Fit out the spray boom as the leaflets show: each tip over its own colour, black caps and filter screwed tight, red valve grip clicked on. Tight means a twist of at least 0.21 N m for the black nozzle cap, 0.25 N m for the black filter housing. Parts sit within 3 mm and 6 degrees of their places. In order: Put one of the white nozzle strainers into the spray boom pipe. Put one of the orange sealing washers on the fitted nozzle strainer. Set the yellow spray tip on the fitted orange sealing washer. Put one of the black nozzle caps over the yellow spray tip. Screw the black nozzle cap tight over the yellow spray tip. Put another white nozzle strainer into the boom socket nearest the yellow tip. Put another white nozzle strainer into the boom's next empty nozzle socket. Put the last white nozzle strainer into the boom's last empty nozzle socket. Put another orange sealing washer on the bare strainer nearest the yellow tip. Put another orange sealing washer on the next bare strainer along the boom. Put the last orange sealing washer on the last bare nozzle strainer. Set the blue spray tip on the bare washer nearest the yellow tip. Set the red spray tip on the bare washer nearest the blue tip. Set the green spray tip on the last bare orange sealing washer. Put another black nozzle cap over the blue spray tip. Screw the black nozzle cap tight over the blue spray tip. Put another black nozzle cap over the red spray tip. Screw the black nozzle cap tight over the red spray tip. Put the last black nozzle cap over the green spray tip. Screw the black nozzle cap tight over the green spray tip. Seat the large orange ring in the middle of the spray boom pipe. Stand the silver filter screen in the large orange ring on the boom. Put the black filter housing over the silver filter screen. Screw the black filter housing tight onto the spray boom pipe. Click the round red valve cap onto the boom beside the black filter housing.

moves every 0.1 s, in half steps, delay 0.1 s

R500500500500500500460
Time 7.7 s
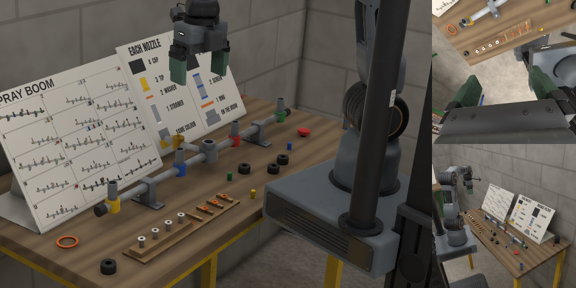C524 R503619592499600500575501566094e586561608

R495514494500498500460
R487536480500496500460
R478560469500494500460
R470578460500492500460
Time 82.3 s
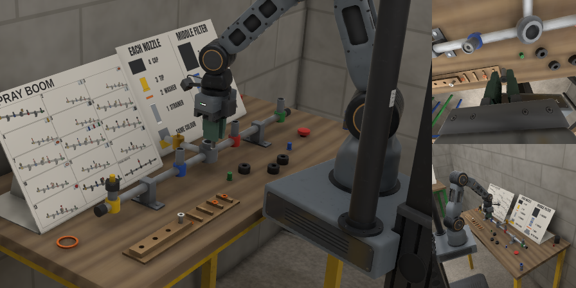C524 R514671642500600500559500581014e573565619

R534484598
R533484600
R532484601
R535486601
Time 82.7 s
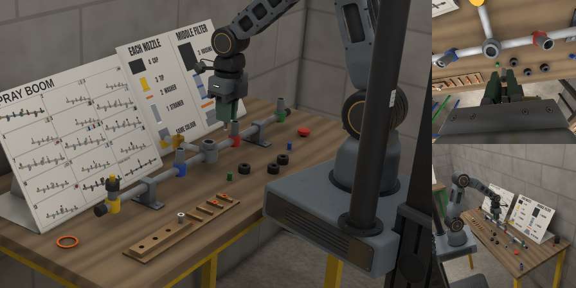C524 R521668663500600500559500581014e576565624

R533488597500500500500
R525504574
R515520546
R506516522
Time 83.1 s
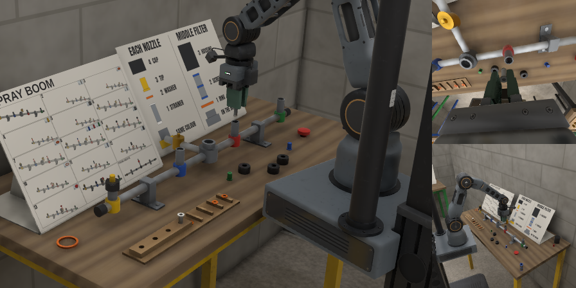C524 R528667681500600499559501581014e576567632

hold
hold
hold
hold
hold
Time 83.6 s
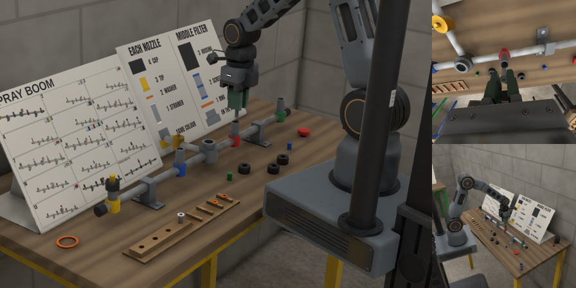C524 R528668682500600500559500581014e575568634

hold
R498512503
R497524508
R498532506
R499532502
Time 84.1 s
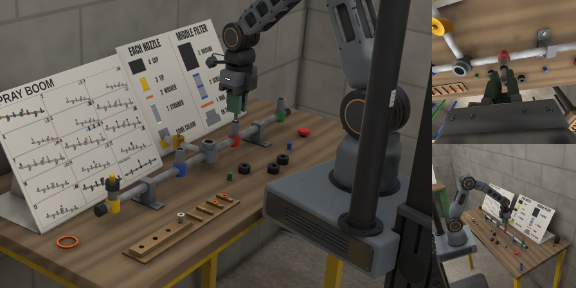C524 R528672683500600500559500581014e574569635

R500534500
R500530500
R500520500
R500506500
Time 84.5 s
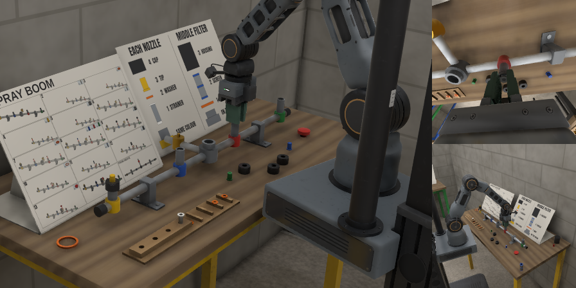C524 R527678683500600500559500581014e571571638

hold
hold
R500504500500500500511
hold
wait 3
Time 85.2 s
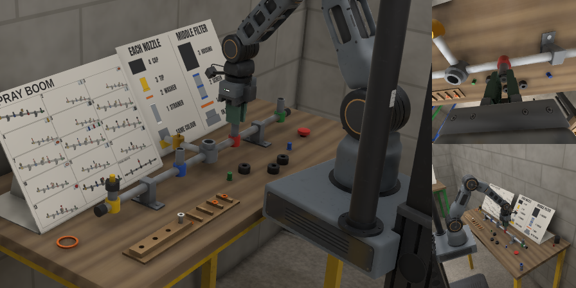C524 R527678683499600500559500581015e571571638

hold
hold
hold
R497476488500500500506
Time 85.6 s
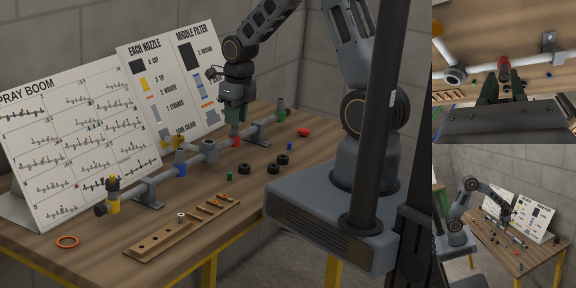C524 R527679683500600500559500581025e570571639

R492458471
R481470438
R471498411
R468512396
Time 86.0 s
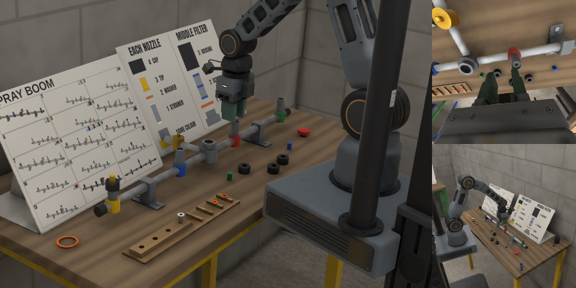C524 R525673674500600500559500581031e573568633

R469514394
R467514393
R466514392
R467514393
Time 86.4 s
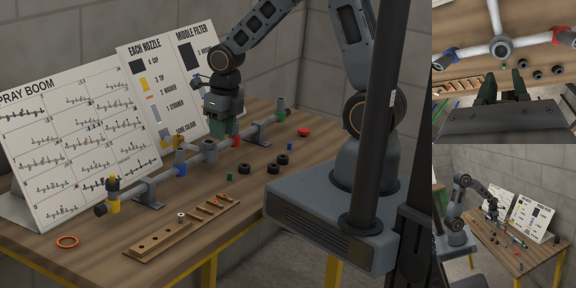C524 R518676651500600500559500581031e571567625

R467514393
R467514393
R467514393
R466514395500500500500
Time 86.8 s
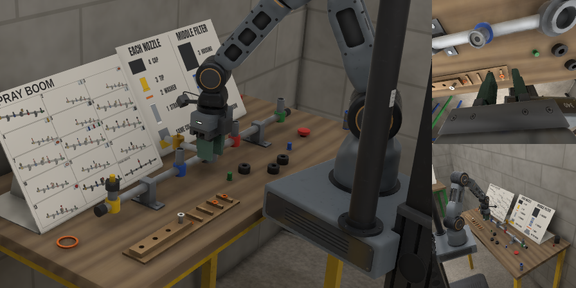C524 R511679627500600500559500581031e567567617

R466514395
R466514392
R466514395
R466514395
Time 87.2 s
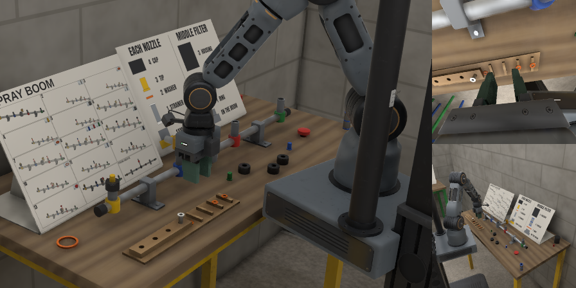C524 R504682604500600501559499581031e561570609

R467518400
R476530425
R486540455
R493528482
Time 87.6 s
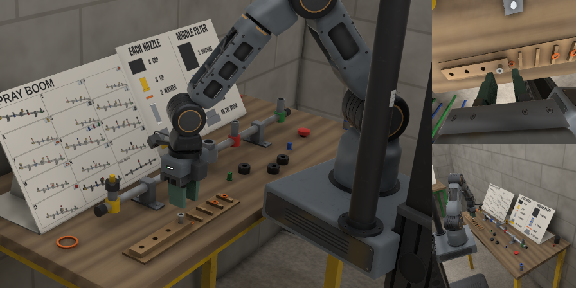C524 R498687586500600501559499581031e554575600

R496510495
hold
hold
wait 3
R499516502
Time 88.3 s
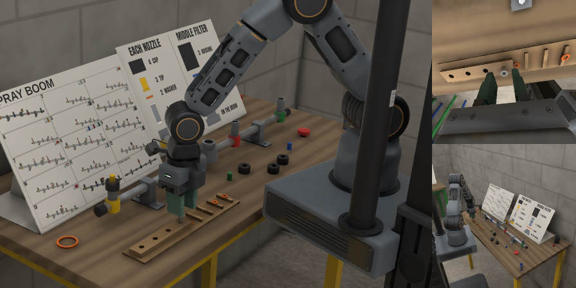C524 R497690584500600500559500581031e552577598

R500530503
R500522503
hold
R500500500
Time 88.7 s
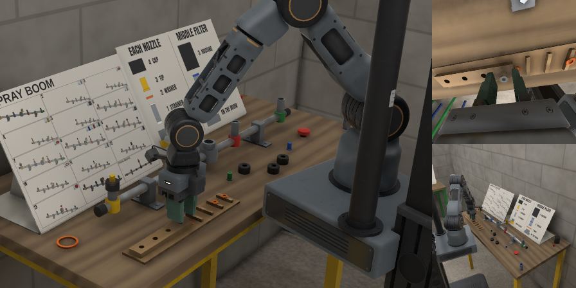C524 R497694585500600500559500581031e549579598

hold
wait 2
R500500500500500500480
hold
hold
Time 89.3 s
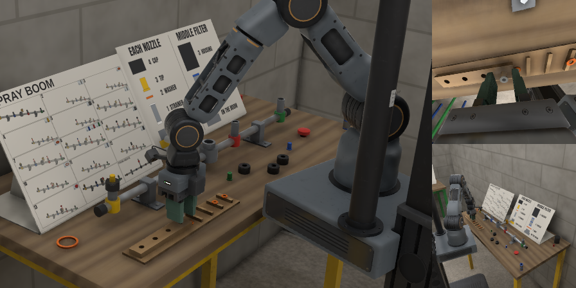C524 R497694585500600500559500581031e549579598

hold
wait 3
R502500501500500500496
hold
R500500500
